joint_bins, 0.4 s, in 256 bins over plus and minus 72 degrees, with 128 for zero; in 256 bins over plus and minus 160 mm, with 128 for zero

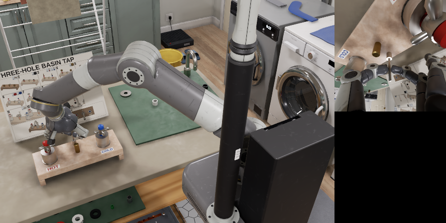R joints -54 47 -9 79 -40 63 -1, 591 416 110, 34 -25 -91, 70 71 6, 6, tips 0 -17 157, 30 98 175, 0 12 159, -30 95 176. Torso joints 814. Base. Camera -552 558 1054, 71 -35 -61, -45 -89 -2

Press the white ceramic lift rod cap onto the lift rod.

128 128 128 128 128 128 128 19 128 128 129 128 143 119 128 130 128 128 144 118 128 128 128 128
